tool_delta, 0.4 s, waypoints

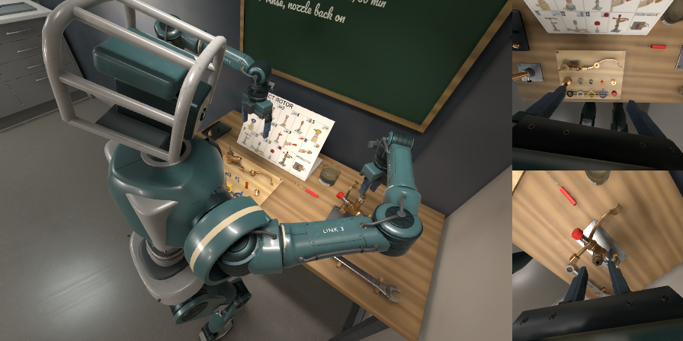R 427 622 512, 0 100 0, 93 0 36, 37. L 33 549 734, -1 100 0, 65 0 -76, 110. Base. Camera 850, 5 73 68, 100 -7 0

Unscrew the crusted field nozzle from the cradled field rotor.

R500500550500500499500 B500500500
